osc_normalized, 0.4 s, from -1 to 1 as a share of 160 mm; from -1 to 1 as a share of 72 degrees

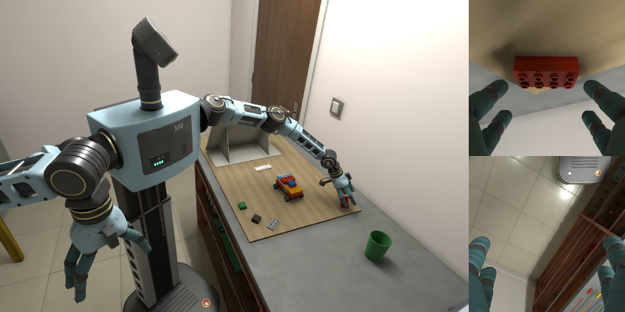R 349 -320 1253, 0 0 -100, 0 100 0, 112, tips 19 -66 131, 19 66 131, -19 66 131, -19 -66 131. L 551 646 921, 54 23 -81, -40 92 0, 76, tips 19 45 132, 19 -47 131, -19 -47 131, -19 48 132. Base. Camera 717 -421 1702, -53 66 -53, 76 64 4

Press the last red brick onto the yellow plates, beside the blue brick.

[0.000, 0.000, 0.000, 0.000, 0.000, 0.000, -1.00, 0.000, 0.000, 0.000, 0.000, 0.000, 0.000, 0.000, 0.000, 0.000, 0.000, 0.000, 0.000, -0.001, -0.004, -0.039, 0.000, 0.000, 0.000, -0.27, 0.000, -0.012, -0.007, 0.000, 0.027, 0.000, 0.000, 0.031, 0.000, 0.000, -0.024, 0.000, 0.000, 0.000, 0.000]
